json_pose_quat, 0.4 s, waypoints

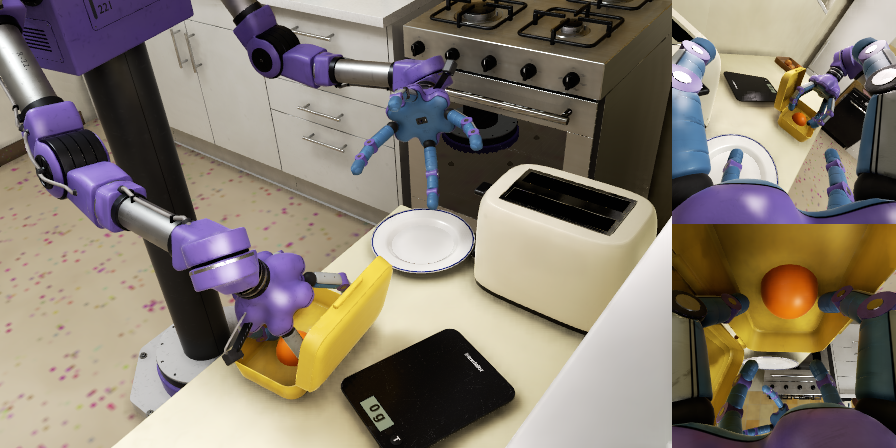R 701 -302 57, 3 52 -85, -69 62 36, 118, tips 0 -69 179, 68 -1 179, 0 69 179, -69 0 179. L 749 3 204, 36 -93 -8, -21 -17 96, 195, tips 0 110 179, 110 0 179, 0 -110 179, -110 0 179. Camera 1239 -896 832, -49 64 -60, 84 54 -11
{"right": {"position": [0.701, -0.302, 0.057], "rotation": [0.113, -0.356, 0.894, 0.248], "gripper": 0.118, "thumb": [0.000, -0.069, 0.179], "index": [0.068, -0.001, 0.179], "middle": [0.000, 0.069, 0.179], "ring": [-0.069, 0.000, 0.179]}, "left": {"position": [0.749, 0.003, 0.204], "rotation": [0.645, 0.734, 0.040, 0.210], "gripper": 0.195, "thumb": [0.000, 0.110, 0.179], "index": [0.110, 0.000, 0.179], "middle": [0.000, -0.110, 0.179], "ring": [-0.110, 0.000, 0.179]}}

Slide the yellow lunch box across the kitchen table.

{"right": {"position": [0.706, -0.242, 0.055], "rotation": [0.098, -0.387, 0.880, 0.257], "gripper": 0.128, "thumb": [0.000, -0.079, 0.178], "index": [0.087, 0.012, 0.176]}}
